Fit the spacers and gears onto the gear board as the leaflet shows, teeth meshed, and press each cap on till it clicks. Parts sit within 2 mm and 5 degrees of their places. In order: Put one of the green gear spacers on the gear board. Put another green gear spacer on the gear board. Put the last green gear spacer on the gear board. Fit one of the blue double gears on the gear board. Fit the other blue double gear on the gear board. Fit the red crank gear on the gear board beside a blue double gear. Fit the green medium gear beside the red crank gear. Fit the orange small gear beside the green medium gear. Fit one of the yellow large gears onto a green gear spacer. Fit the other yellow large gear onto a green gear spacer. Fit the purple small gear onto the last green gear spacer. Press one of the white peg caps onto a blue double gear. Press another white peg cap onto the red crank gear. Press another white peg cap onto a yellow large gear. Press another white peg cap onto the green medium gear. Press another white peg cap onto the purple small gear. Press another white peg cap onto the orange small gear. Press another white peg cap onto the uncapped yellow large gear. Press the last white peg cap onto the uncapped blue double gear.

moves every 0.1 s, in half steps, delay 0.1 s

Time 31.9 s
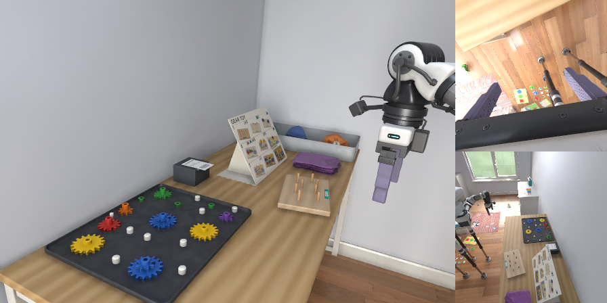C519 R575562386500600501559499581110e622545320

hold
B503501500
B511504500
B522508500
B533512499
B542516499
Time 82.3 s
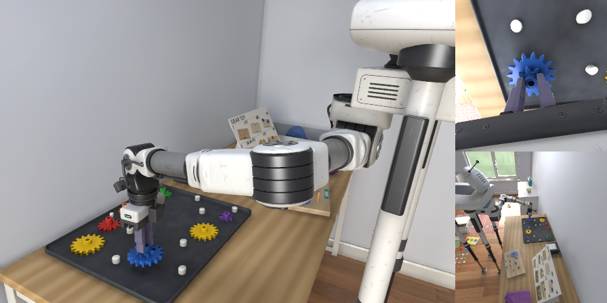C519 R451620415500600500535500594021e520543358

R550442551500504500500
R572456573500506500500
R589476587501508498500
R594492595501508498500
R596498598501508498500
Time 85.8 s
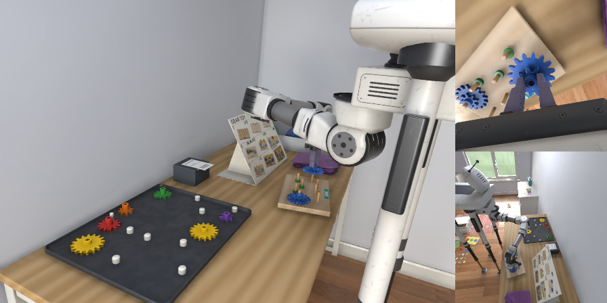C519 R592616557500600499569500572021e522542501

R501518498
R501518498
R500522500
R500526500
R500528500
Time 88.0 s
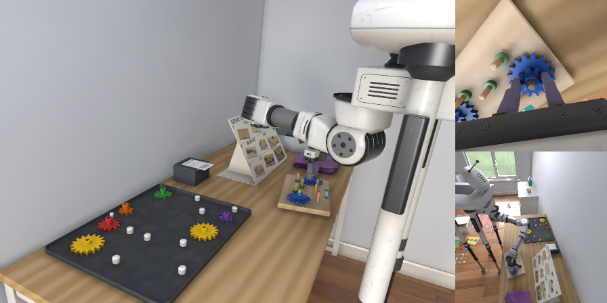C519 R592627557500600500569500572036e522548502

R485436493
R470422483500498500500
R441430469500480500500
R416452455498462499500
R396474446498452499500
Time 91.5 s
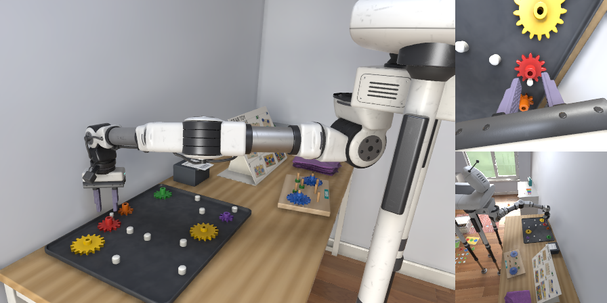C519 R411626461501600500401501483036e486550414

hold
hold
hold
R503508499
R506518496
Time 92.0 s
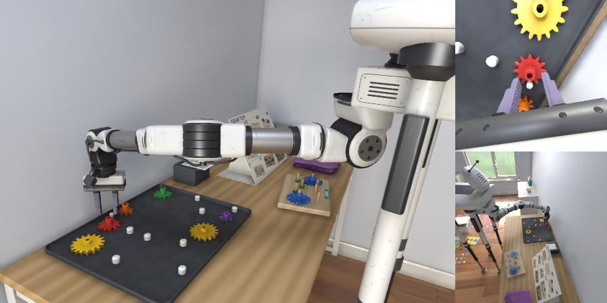C519 R411628461500600500401500484036e486551413

R503524497
R501524498
R500524500
R500520500
R500512500
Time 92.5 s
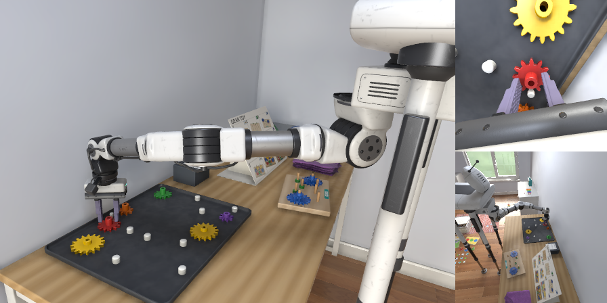C519 R411634460500600500401500484036e486554413

hold
hold
R500498500500500500464
hold
hold
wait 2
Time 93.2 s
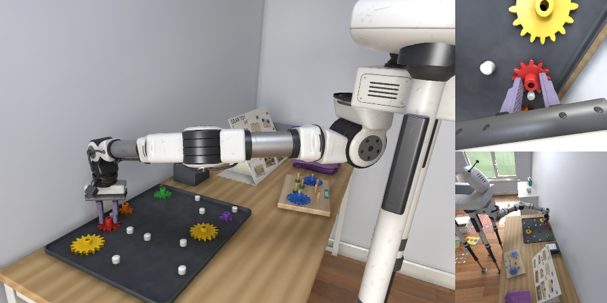C519 R411634460500600500401500484021e486554413

hold
R500498500
R500480500
R500460500
R500452500
R500458500
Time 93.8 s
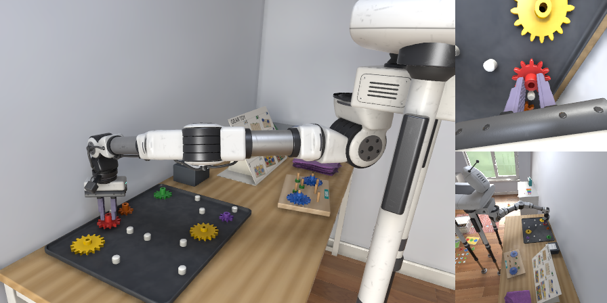C519 R411629461500600500401500484021e486550412

R500476500
hold
hold
hold
R504482501
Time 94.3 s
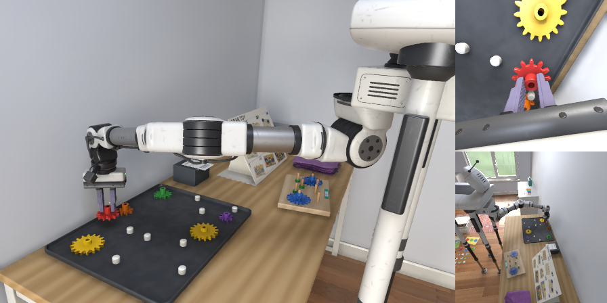C519 R411624461500600500401500484021e486549412

R509462503
R533442509
R562434517
R595448526500502500500
R617470534501504498500
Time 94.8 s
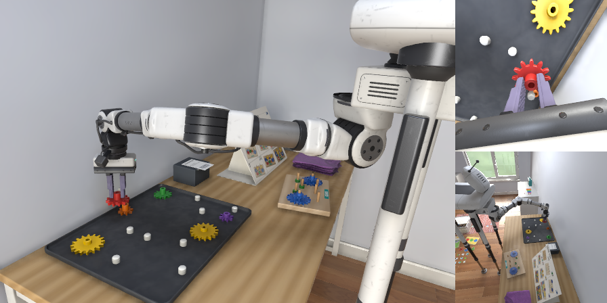C519 R424611464499600500401499485021e489538402

R628488539499506497500
R633498539
R633502539501504498500
R633502539501504498500
R632500541501504498500
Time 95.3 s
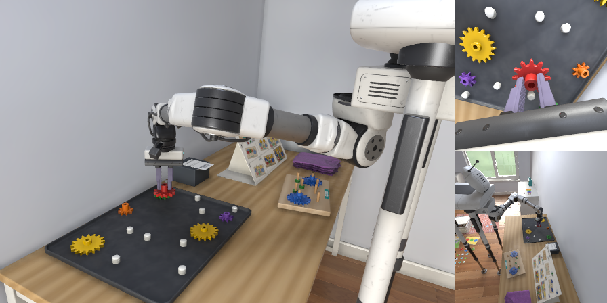C519 R459609475499600500401499489021e494529394

R632500541501504498500
R632502541501504498500
R632502541501504498500
R632500541501504498500
R632500541501504498500
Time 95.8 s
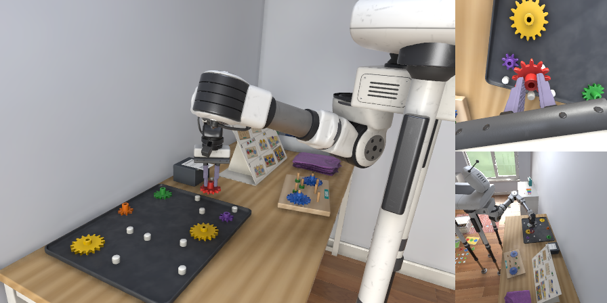C519 R494609485500600500400500492021e494524399

R633500539501504498500
R631500538501504498500
R630500540501504498500e474528578
R630500540501504498500e473540592
R630502540501504498500e484522615
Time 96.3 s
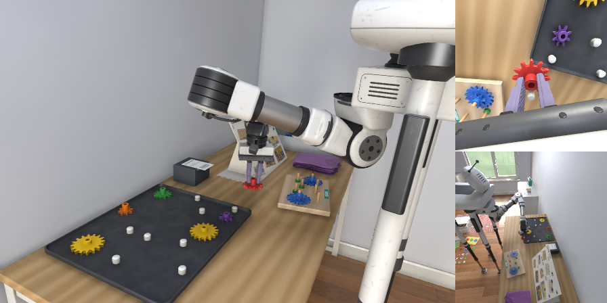C519 R530609496501600500400501496021e489526419

R628500539500504500500e497504632
R630500540500504500500
R628500539501504498500
R628502539501504498500
R626506539501504498500
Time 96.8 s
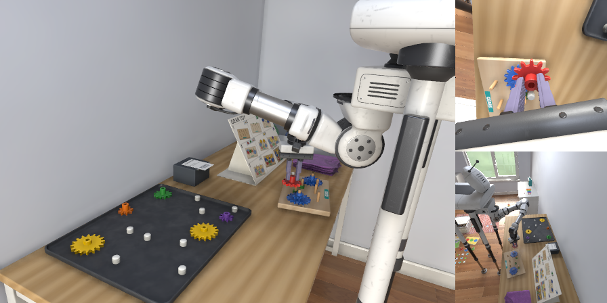C519 R565609507501600500400501500021e493526458

R613516534501504498500
R592524529
R559530518501502498500
R528530510
R509518503
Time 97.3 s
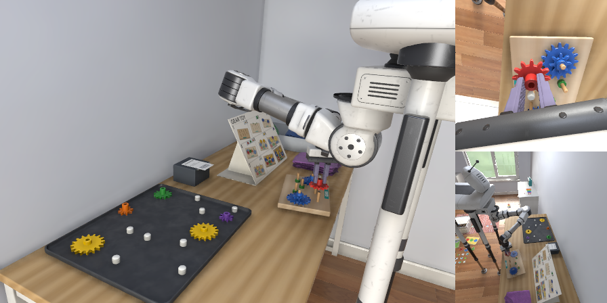C519 R586616513501600500400502502021e505531482

hold
hold
hold
R501508498501498503500
R501516498
R501518498501498503500
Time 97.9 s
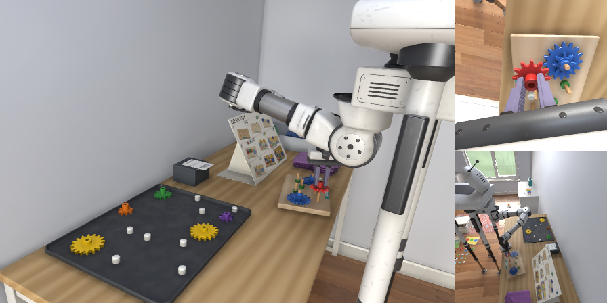C519 R587618513501600500400501502021e505532483

R500518500
R500522500500500500500
R500526500
R500528500
R500528500
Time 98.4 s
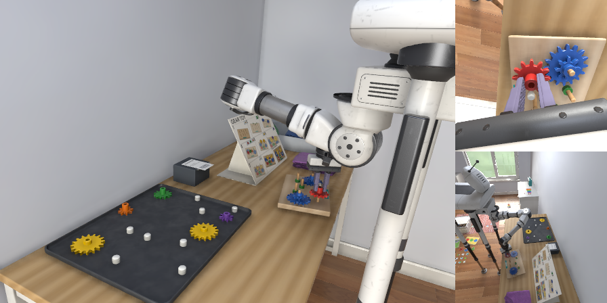C519 R587624512500600500400500501021e506535485

R500524500
R500520500
R500514500
R500510500
hold
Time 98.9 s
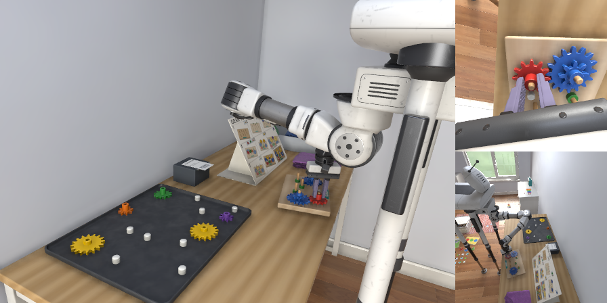C519 R587630512500600500400500501021e506538486

hold
R500502500500500500515
hold
hold
hold
hold
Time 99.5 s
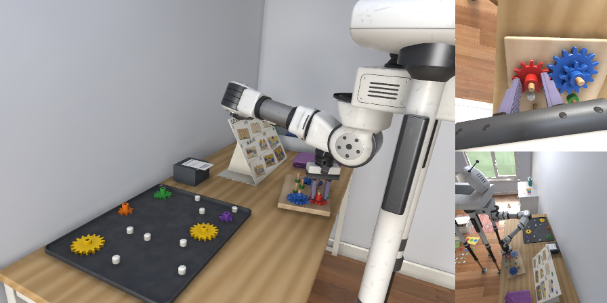C519 R587630512500600500400500501036e506538486

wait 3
R500482500
R497460501
R487436500
R473422499
R437428500
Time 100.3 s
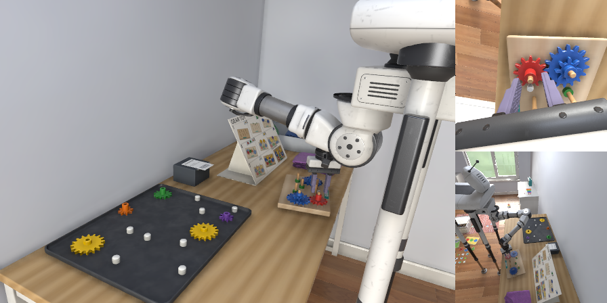C519 R585620513500600501400500501036e504530480

R402444503
R379468503
R372488503
R370498504
R370500504e471512404
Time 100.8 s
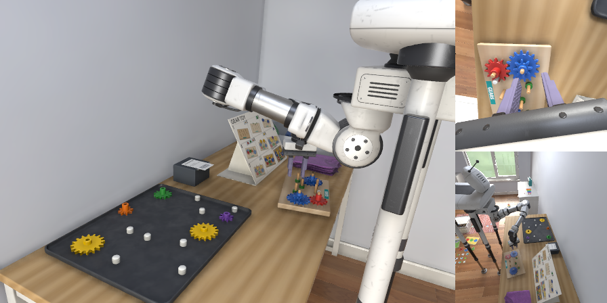C519 R556609513501600501400501501036e491526451

R370500502
R372500503
R372500505
R370500504
R370500502
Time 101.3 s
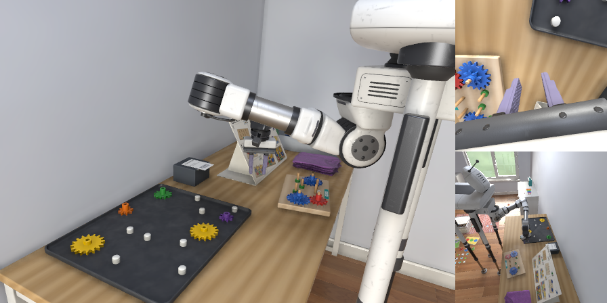C519 R521609515501600501400501501036e487529431

R372500503
R372500505499500502500
R370500504
R370500504
R372500505
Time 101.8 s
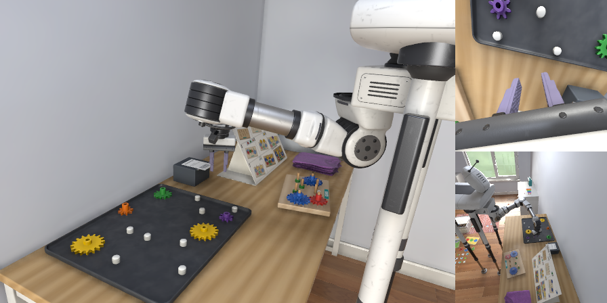C519 R485609515500600500400500501036e486533426

R371502507
R371506507
R378520505
R391538505
R418560504
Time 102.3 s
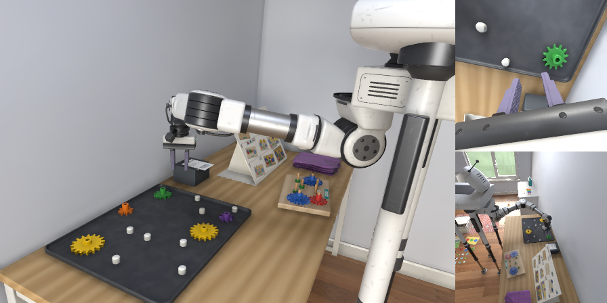C519 R451612516501600500400501501036e485541434

R447572505499500502500
R475562504
R492542504
R499520502
hold
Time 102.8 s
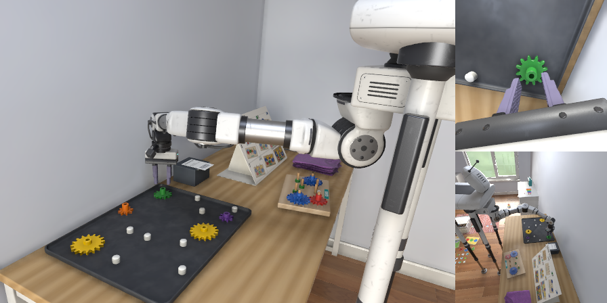C519 R441627516500600500400500501036e485550439

R501502503
hold
hold
hold
R500514500
R500530500
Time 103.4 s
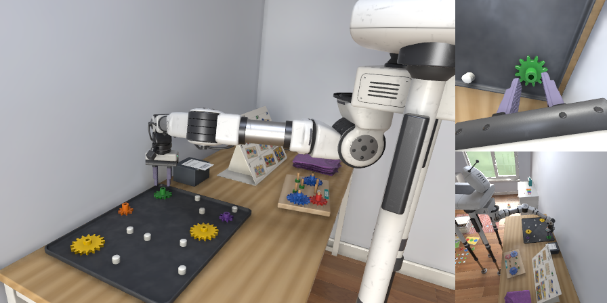C519 R441628517500600500400500501036e485550440

R502536501
R501530503
R499516502
hold
hold
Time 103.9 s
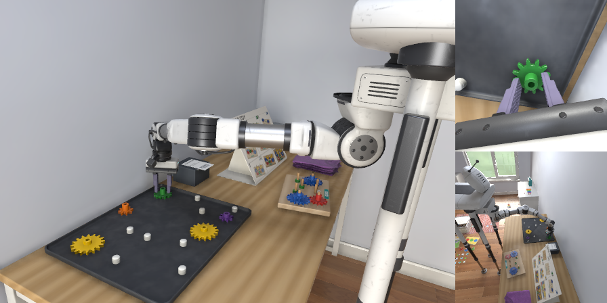C519 R441634517500600500400500501036e485554441

R501500498500500500464
hold
hold
hold
hold
hold
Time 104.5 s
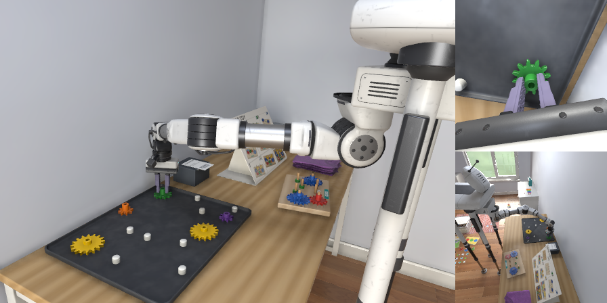C519 R441634517500600500400500501021e485553440

R500496500
R500480500
R500460500
R500452500
R500458500
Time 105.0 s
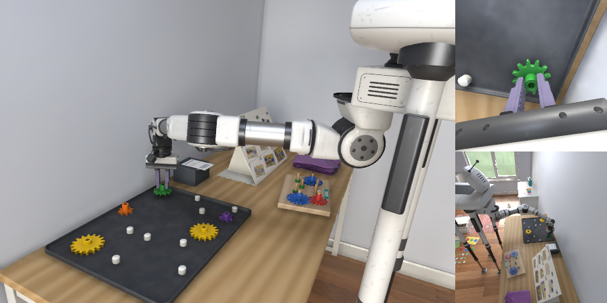C519 R441627517500600500400500501021e485550439

R500476500
hold
hold
hold
R502482501
R508462501
